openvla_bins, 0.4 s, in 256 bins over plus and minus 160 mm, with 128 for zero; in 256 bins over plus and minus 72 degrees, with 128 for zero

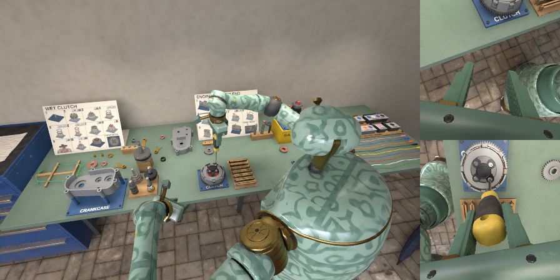R 32 3 893, 1 74 68, -37 -63 69, 32. L -116 251 758, 30 15 94, 90 28 -33, 42. Base. Camera 865, -1 -75 -67

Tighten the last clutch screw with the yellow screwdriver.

127 125 127 128 60 67 52 128 128 128 128 128 128 98 128 128 128
